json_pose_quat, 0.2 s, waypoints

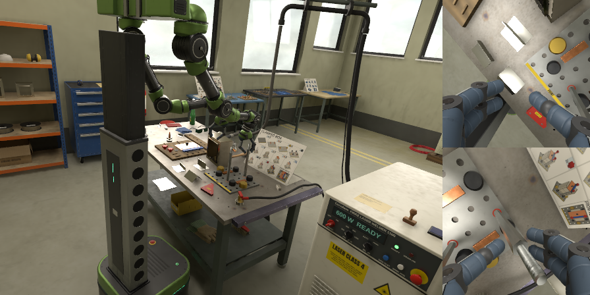R 654 -219 960, 23 -19 -95, 74 -60 30, 26, tips 0 -22 145, 12 21 147, -12 21 146. L 513 -39 1035, -15 25 -96, 48 -83 -29, 30, tips 0 24 146, 12 -23 147, -12 -23 147. Base. Camera -761 -1147 1617, 72 59 -36, 66 -74 10
{"right": {"position": [0.654, -0.219, 0.960], "rotation": [0.135, 0.893, 0.424, 0.066], "gripper": 0.026, "thumb": [0.000, -0.022, 0.145], "index": [0.012, 0.021, 0.147], "middle": [-0.012, 0.021, 0.146]}, "left": {"position": [0.513, -0.039, 1.035], "rotation": [0.143, -0.955, -0.257, 0.040], "gripper": 0.030, "thumb": [0.000, 0.024, 0.146], "index": [0.012, -0.023, 0.147], "middle": [-0.012, -0.023, 0.147]}, "base": [0.000, 0.000, 0.000]}

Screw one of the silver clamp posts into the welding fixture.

{"right": {"position": [0.653, -0.220, 0.960], "rotation": [0.108, 0.723, 0.674, 0.104], "gripper": 0.027, "index": [0.012, 0.022, 0.147]}, "left": {"middle": [-0.012, -0.022, 0.146]}}
